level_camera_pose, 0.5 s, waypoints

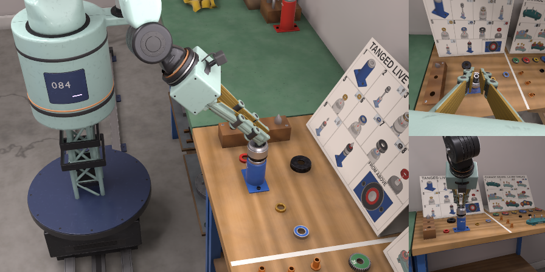R 127 783 971, 71 70 -2, -2 0 -100, 15. Camera 940, 0 63 77, 100 0 0
R532696493571570498498500400015

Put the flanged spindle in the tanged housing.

R532696493571570498498500400034
